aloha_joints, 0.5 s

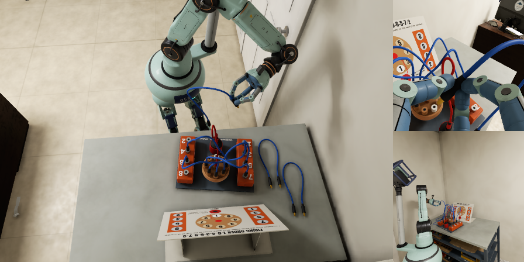R joints -36 14 103 -68 101 -120, 424 32 364, 23 -94 -27, -93 -13 -33, 6, tips 0 -14 145, 6 8 144, -4 8 142. Torso joints 272. Base. Camera 906 -359 1213, -44 21 -87, 44 90 0
[-0.630, 0.248, 1.801, -1.188, 1.766, -2.091, 0.04, 0.000, -0.014, 0.145, 0.006, 0.008, 0.144, -0.004, 0.008, 0.142, 0.272, 0.000, 0.000, 0.000]

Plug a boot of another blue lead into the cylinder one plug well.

[-0.631, 0.248, 1.801, -1.188, 1.766, -2.092, 0.15, 0.000, 0.013, 0.128, -0.020, -0.012, 0.119, 0.018, -0.010, 0.121, 0.272, 0.000, 0.000, 0.000]
